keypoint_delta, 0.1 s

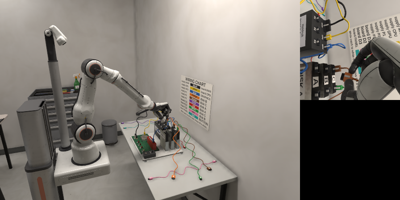R 134 571 1325, 61 79 -2, 29 -20 94, 6, tips 23 47 154, 25 85 157, 9 64 89, -14 61 80, -31 60 72. Base. Camera 814, 0 29 96, 100 1 0

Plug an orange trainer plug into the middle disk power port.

R493521507525480517515484507t502516492i503485492m500500500r500500500l500500500 B500500500
